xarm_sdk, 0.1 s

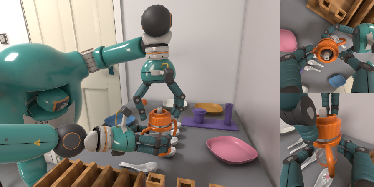R 592 139 119, 32 91 -26, 95 -33 2, 55, tips 0 -39 145, 12 33 146, -12 33 146. L 590 144 186, 3 -1 -100, -58 -82 0, 73, tips 0 46 145, 12 -44 146, -12 -44 147. Base. Camera 856 -184 368, -69 67 -28, 71 70 -5
right.set_servo_cartesian([592.3, 138.7, 118.9, 176.6, -75.1, 74.2])
right.set_gripper_position(368)
right.move_thumb(0.0, -38.8, 145.3)
right.move_index(11.5, 32.5, 146.2)
right.move_middle(-11.5, 33.1, 146.2)
left.set_servo_cartesian([590.1, 144.2, 186.0, -179.8, -1.7, -35.4])
left.set_gripper_position(490)
left.move_thumb(0.0, 45.6, 144.9)
left.move_index(11.5, -43.9, 146.1)
left.move_middle(-11.5, -44.4, 146.9)
base.move(0.0, 0.0, 0.0)

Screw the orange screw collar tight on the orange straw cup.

right.set_servo_cartesian([592.2, 138.6, 119.5, 176.6, -75.2, 74.3])
right.set_gripper_position(269)
right.move_thumb(0.0, -4.2, 135.4)
right.move_index(11.5, 5.5, 138.8)
right.move_middle(-11.5, 5.8, 137.6)
left.set_servo_cartesian([590.3, 143.9, 186.2, -180.5, -1.5, -8.0])
left.set_gripper_position(493)
left.move_thumb(0.0, 45.3, 144.9)
left.move_index(11.5, -44.3, 146.1)
left.move_middle(-11.5, -44.3, 147.0)
base.move(0.1, -0.1, 0.0)
